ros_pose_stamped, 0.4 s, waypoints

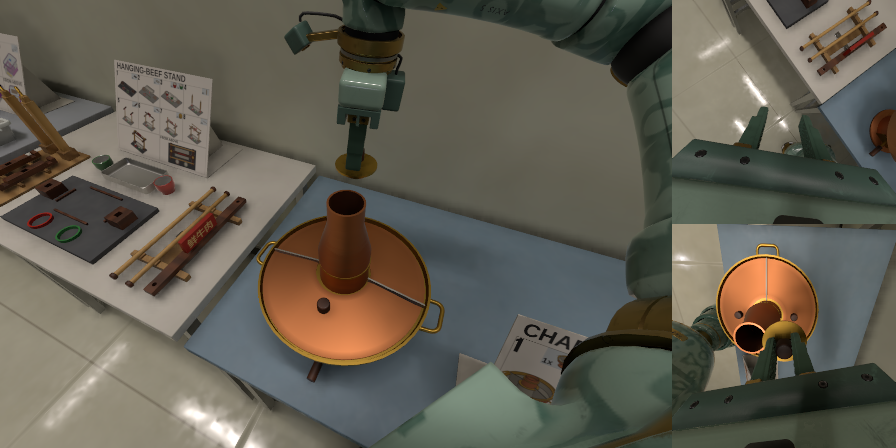R 433 -225 398, 4 5 -100, 80 -60 0, 20. L 447 337 323, 46 -8 -88, -18 -98 0, 44. Base. Head -28 47. Camera 139 -38 627, 60 -32 -73, -47 -88 0
right_pose: {position: {x: 0.4334, y: -0.2252, z: 0.3977}, orientation: {x: -0.894, y: -0.446, z: -0.029, w: 0.015}}
right_gripper: {position: 0.0204}
left_pose: {position: {x: 0.4466, y: 0.3372, z: 0.3235}, orientation: {x: 0.966, y: -0.086, z: 0.241, w: 0.022}}
left_gripper: {position: 0.0441}
base: {forward: 0.0000, left: 0.0000, turn_left: 0.000}
head: {pan: -0.489, tilt: 0.820}

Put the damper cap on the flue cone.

right_pose: {position: {x: 0.4007, y: -0.1909, z: 0.3937}, orientation: {x: -0.893, y: -0.450, z: 0.027, w: -0.013}}
right_gripper: {position: 0.0000}
left_pose: {position: {x: 0.4466, y: 0.3374, z: 0.3235}, orientation: {x: 0.966, y: -0.086, z: 0.241, w: 0.023}}
head: {pan: -0.471, tilt: 0.804}
